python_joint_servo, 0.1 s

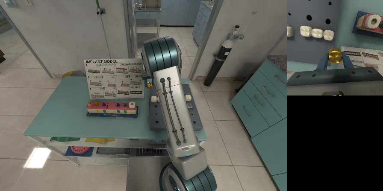R joints -24 39 -21 89 17 55 -16, 616 99 158, 0 1 -100, -23 97 1, 40. Torso joints 587. Base. Camera 1 149 737, 66 -1 -75, -2 -100 0
arm.servo_j([-0.421, 0.682, -0.367, 1.548, 0.288, 0.968, -0.271])
arm.gripper.move(0.040)
torso.move(0.587)
base.move(0.000, 0.000, 0.000)

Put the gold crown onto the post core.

arm.servo_j([-0.489, 0.670, -0.318, 1.545, 0.248, 0.977, -0.307])
arm.gripper.move(0.030)
